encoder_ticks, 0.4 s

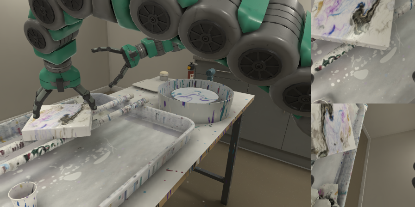R joints -13 19 11 9 57 20 -73, 920 1 265, 52 78 -36, 36 18 91, 126, tips 0 -75 146, 12 74 147, -12 74 147. L joints -18 12 20 9 -13 27 41, 773 280 224, 34 -23 -91, -59 -81 -1, 126, tips 0 75 145, 12 -74 147, -12 -74 147. Camera 219 623 489, 54 -75 -38, -81 -59 2
1900,2263,2177,2153,2695,2280,1214,126,0,-75,146,12,74,147,-12,74,147,1840,2188,2271,2154,1901,2353,2516,126,0,75,145,12,-74,147,-12,-74,147

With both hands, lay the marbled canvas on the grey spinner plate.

1790,2319,2219,2109,2883,2266,1176,126,0,-75,146,12,74,147,-12,74,147,1800,2215,2315,2127,1951,2348,2406,126,0,75,145,12,-74,147,-12,-74,147
